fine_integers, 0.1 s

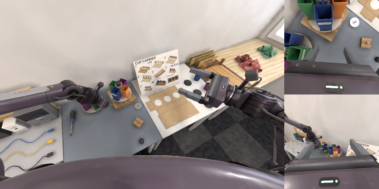R 401 -175 496, 55 83 -7, 83 -55 4, 110. L 500 229 171, 34 -23 -91, -55 -83 1, 75. Base. Camera 126 0 792, 58 -1 -81, -1 -100 0
40077,-17475,49571,-16854,-9481,-16018,11000,50046,22939,17121,28250,-8462,6138,7534,0,0,0

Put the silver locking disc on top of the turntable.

40149,-17557,49523,-16855,-9468,-16008,11000,50883,17105,15937,28548,-7756,6318,7934,-1,5,-2
